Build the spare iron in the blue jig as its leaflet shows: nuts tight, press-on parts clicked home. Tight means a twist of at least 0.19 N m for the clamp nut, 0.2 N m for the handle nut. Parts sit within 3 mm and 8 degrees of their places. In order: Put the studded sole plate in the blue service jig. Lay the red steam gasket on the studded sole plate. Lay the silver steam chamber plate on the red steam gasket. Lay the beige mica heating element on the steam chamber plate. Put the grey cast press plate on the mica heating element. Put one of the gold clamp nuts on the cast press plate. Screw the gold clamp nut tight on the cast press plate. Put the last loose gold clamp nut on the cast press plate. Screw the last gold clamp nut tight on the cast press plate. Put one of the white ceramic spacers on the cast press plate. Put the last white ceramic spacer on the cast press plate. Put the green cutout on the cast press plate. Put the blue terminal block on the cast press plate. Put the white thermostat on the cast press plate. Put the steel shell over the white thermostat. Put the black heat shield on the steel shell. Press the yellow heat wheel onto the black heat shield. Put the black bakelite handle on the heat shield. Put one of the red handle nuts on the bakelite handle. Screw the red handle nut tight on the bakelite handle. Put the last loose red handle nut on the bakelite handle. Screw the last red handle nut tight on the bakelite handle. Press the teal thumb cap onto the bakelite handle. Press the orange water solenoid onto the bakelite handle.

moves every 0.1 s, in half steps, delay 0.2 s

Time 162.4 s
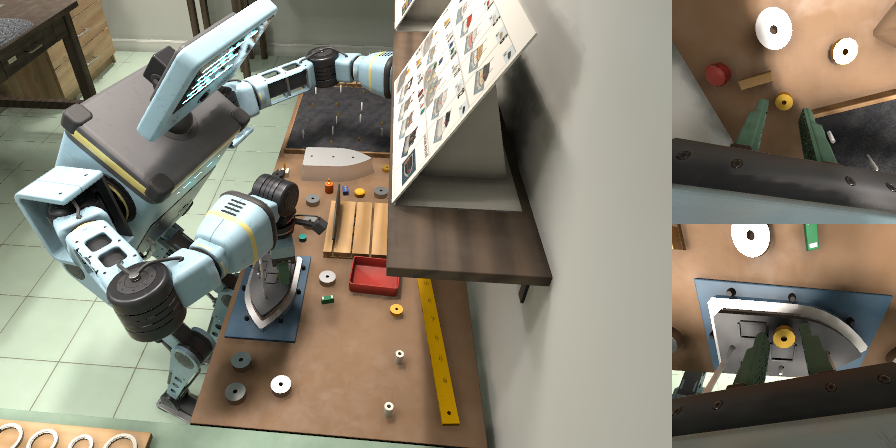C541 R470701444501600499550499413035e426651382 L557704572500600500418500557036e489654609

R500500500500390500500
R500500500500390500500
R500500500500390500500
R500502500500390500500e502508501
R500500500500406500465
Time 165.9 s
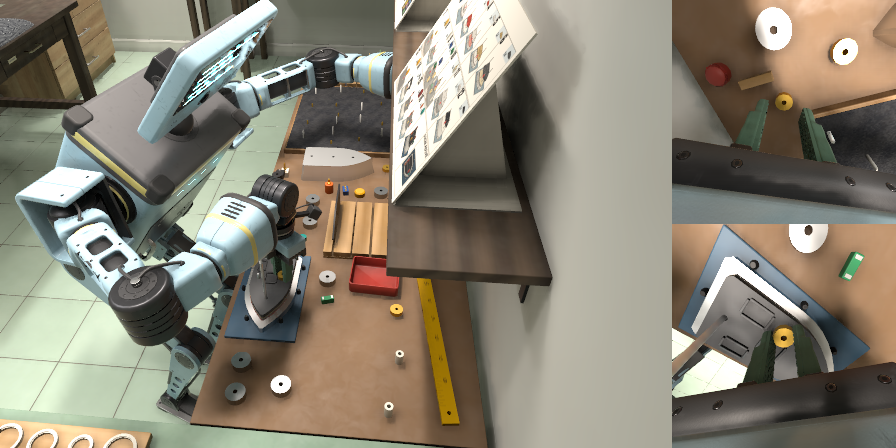C541 R470701444500600499547499412021e426651381 L557704572500600500418500557036e489654609

R502500501500564500500
R502500501500524500500
hold
hold
R502500501500454500514
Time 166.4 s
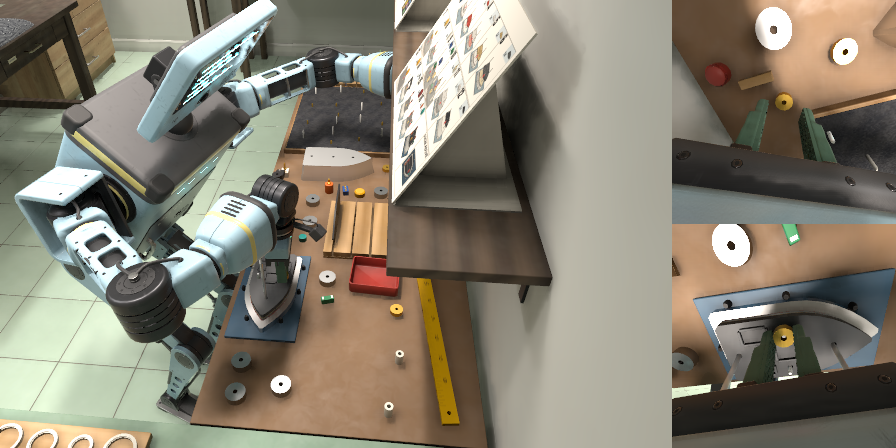C541 R470701444500600500498500400021e425650382 L557704572500600500418500557036e489654609

R502500501500406500500e502504501
R502500501500388500500
R500500500501390498500
R500502500500390500500
R501500498500388500500e502506501
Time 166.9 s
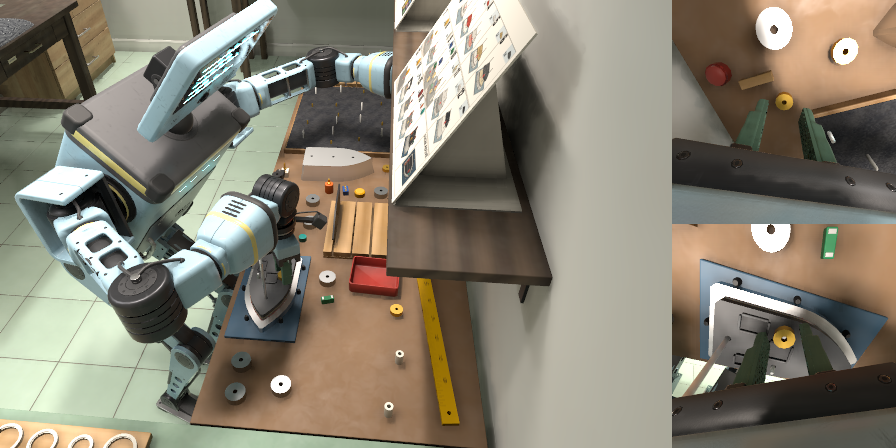C541 R470701445501600499567499426035e426652382 L557704572500600500418500557036e489654609

R500500500500390500500
R498500499500390500500
R500500500500390500500
R500500500500404500465e500502500
R500502500500482500500
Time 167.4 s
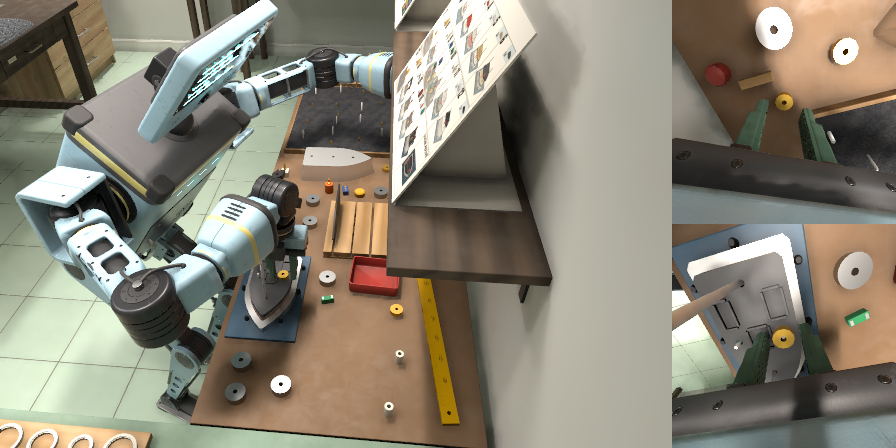C541 R470701444501600499600499510035e426655381 L557704572500600500418500557036e489654609

R500500500500564500500
R502500501500604500500
R502500501500612500500
R502500501500612500500e498490499
R502500501500612500500
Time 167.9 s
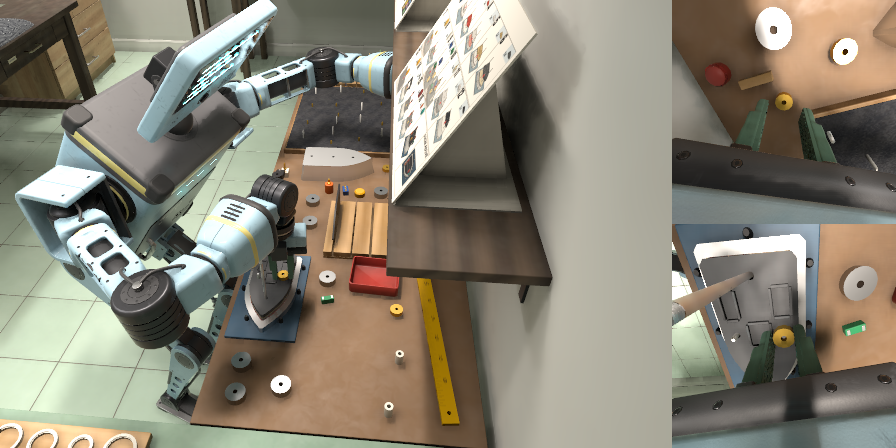C541 R470701444501600499597499475023e426654381 L557704572500600500418500557036e489654609

R502500501500610500500e496484498
R502500501500610500500
R502500501500610500500
R502500501500598500515
R502500501501520498512
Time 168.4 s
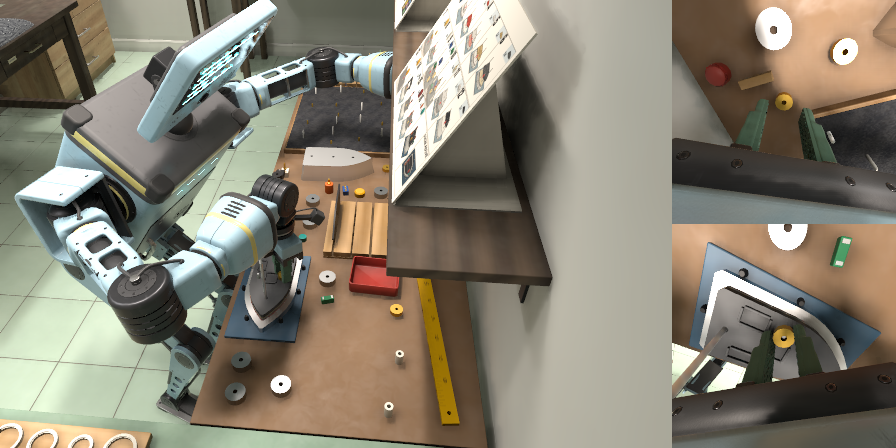C541 R470701444500600499537499407023e426651382 L557704572500600500418500557036e489654609

R500500500500436500500e500500500
R498500499500398500500
R500500500500390500500
R500502500500390500500
R502500501500388500500
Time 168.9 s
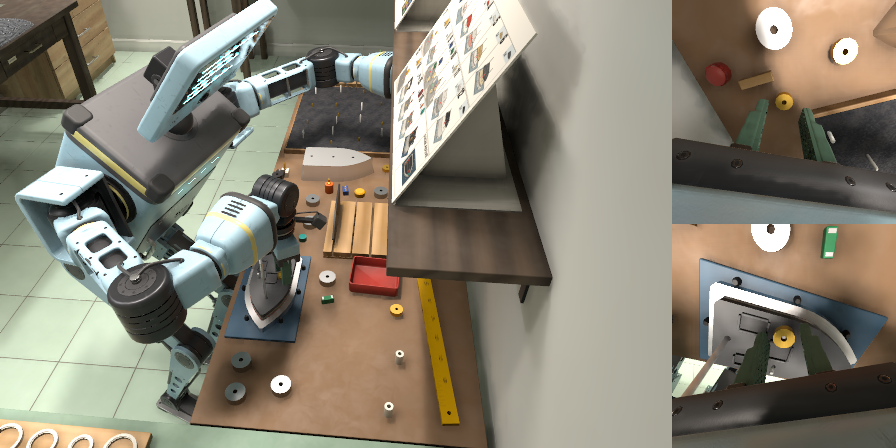C541 R470701444501600499559499419035e426652381 L557704572500600500418500557036e489654609

R500500500500390500500e502506501
R500500500500390500500
R500500500500390500500
R500500500500404500465e500502500
R500500500500482500500
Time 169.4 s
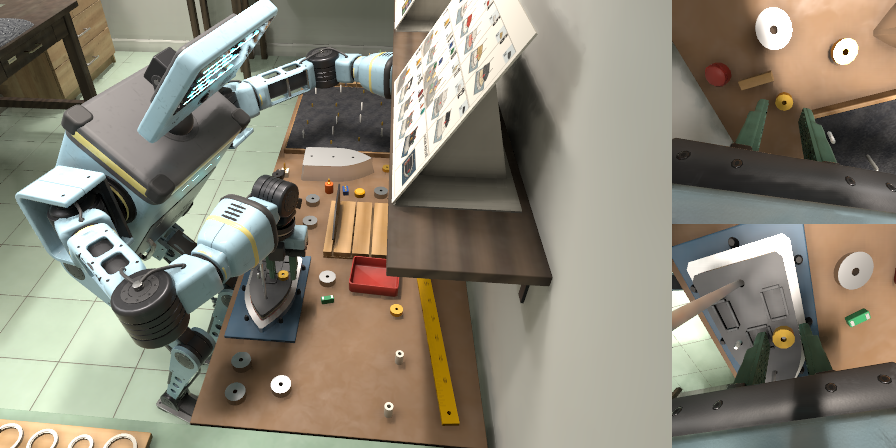C541 R470701444501600499600499510035e426655381 L557704572500600500418500557036e489654609

R500500500500564500500
R502500501500604500500
R502500501500610500500
R502500501500610500500e498488499
R502500501500610500500
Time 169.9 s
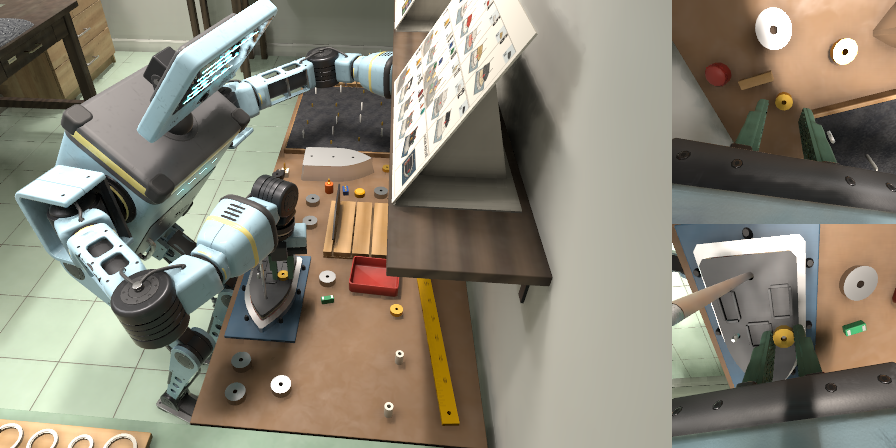C541 R470701444501600499597499474022e426654382 L557704572500600500418500557036e489654609

R502500501500610500500
R502500501501612498500
R502500501501612498500e494484498
R502500501500604500500
R502500501500566500500
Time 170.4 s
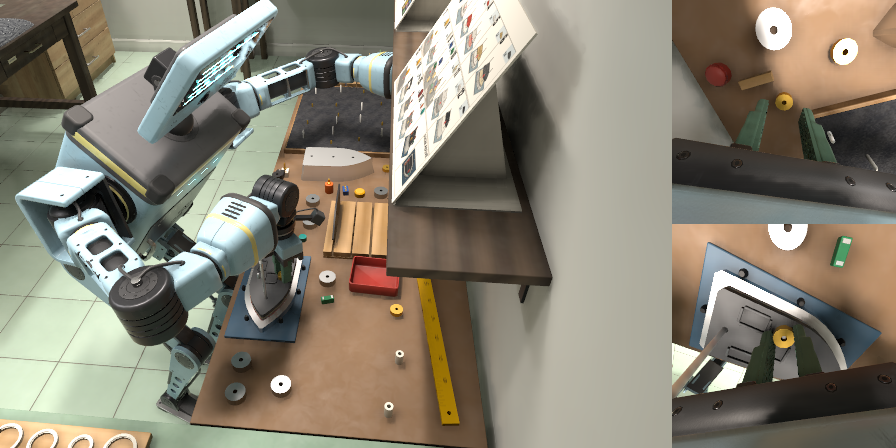C541 R470701444501600499537499407022e426651381 L557704572500600500418500557036e489654609

hold
hold
hold
R502500501500454500515
R502500501500408500513
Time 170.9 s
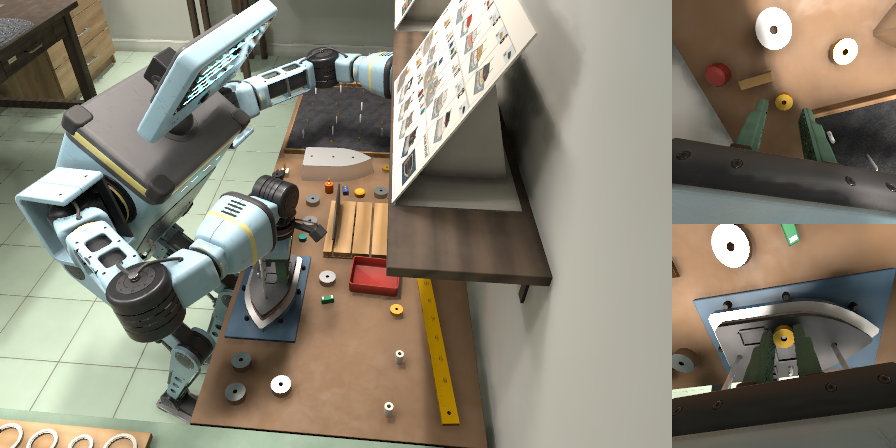C541 R470701444500600500498500400022e425650382 L557704572500600500418500557036e489654609

R500500500500390500500e502506501
R498500499500388500500
R500500500501388498500
R500500500500390500500
R500500500500390500500
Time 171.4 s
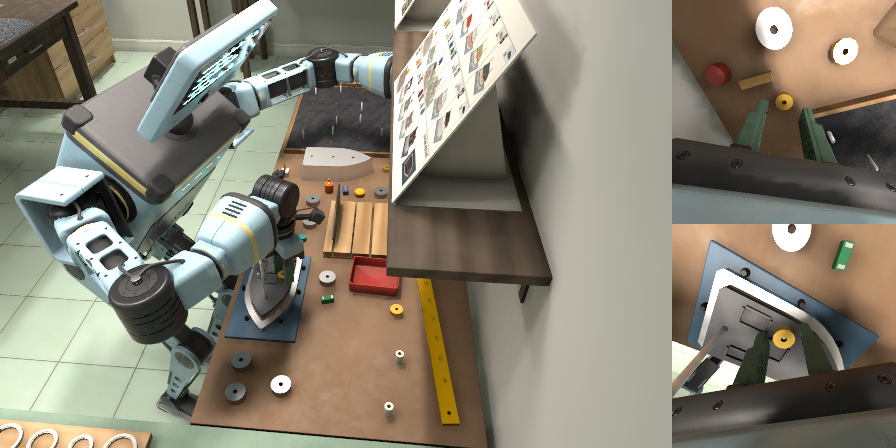C541 R470701444501600499581499441035e426653381 L557704572500600500418500557036e489654609

R500500500500390500500e502508501
R500500500500390500500
R500500500500404500465
R500502500500480500500e500500500
R500500500500564500500
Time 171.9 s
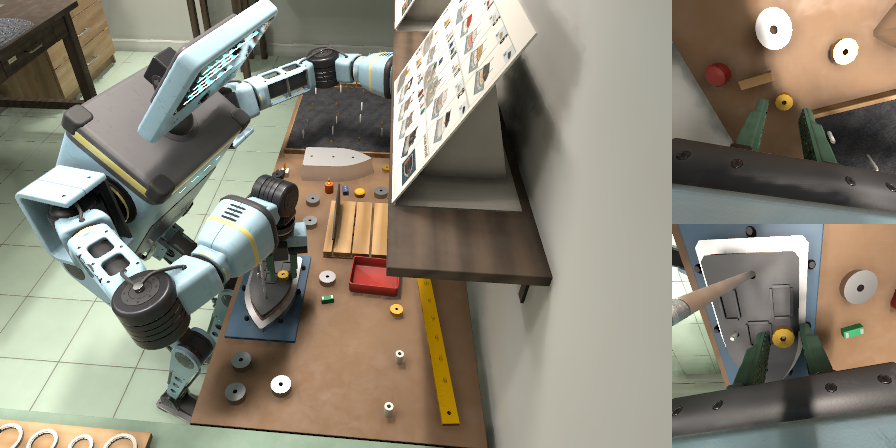C541 R470701444501600499596499529035e426656381 L557704572500600500418500557036e489654609

R502500501500604500500
R500500500500612500500e496486498
R500500500500612500500
R500500500500612500500
R502500501500610500500
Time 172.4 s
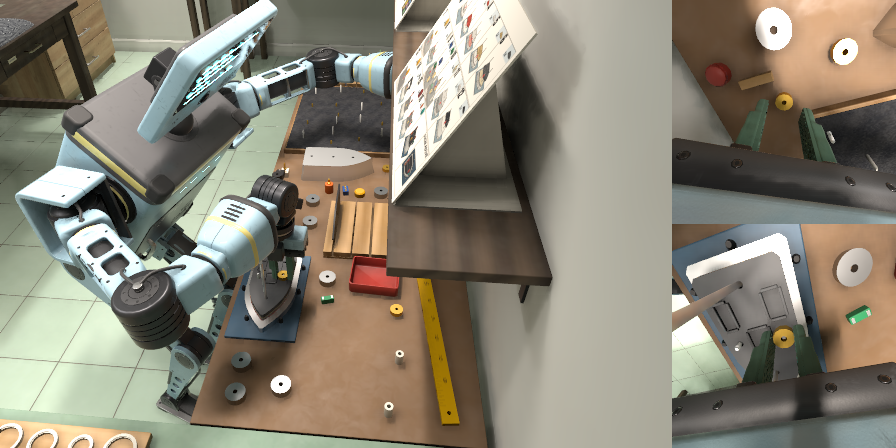C541 R470701444501600499589499454023e426653381 L557704572500600500418500557036e489654609

R500500500500610500500e496486498
R500500500500610500500
R500500500500596500514
R500500500500518500512
R500500500500434500500
